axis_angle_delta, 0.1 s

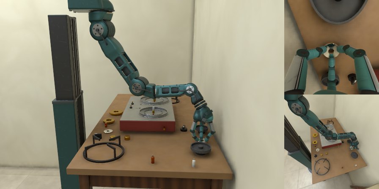R 563 -197 24, 0 1 -100, -73 68 0, 33, tips 0 -24 152, 21 12 152, -22 13 152. Base. Camera 229 -1298 527, 4 97 -24, 100 -4 -1

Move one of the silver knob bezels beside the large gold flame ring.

position: -0.7 0.9 2.3; rotation: -0.17 -0.26 0.95 1.6; gripper: 1.7; thumb: 0.0 0.6 -0.2; index: -1.1 -0.6 -0.5; middle: 1.0 -0.6 -0.5
base: 0.0 0.0 0.0
